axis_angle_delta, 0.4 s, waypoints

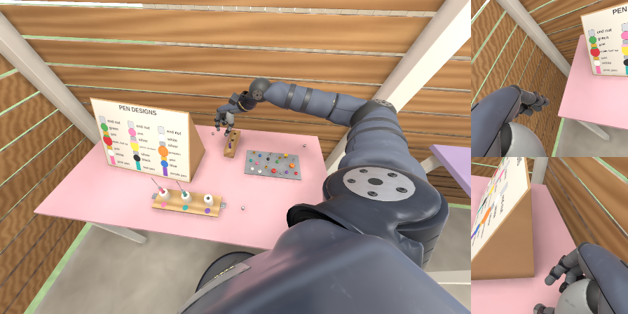R 540 -267 188, -8 33 -94, 97 25 0, 15, tips 15 26 125, 15 68 126, 6 43 74, -10 41 66, -21 40 59. L 445 353 442, 0 0 -100, -100 0 0, 96, tips 15 12 123, 21 -106 124, 4 -106 125, -13 -107 122, -28 -104 102. Base. Head -34 52. Camera 112 -42 624, 51 -35 -79, -56 -83 0

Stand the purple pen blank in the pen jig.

right position: 2.0 -7.6 -1.5; rotation: 0.02 0.00 -1.00 5.8; gripper: 1.5; thumb: 0.0 0.0 0.0; index: 0.0 0.0 0.0; middle: 0.0 0.0 0.0; ring: 0.0 0.0 -0.1; little: 0.0 0.0 0.0
left position: 0.0 0.0 0.0
base: 0.0 0.0 0.0
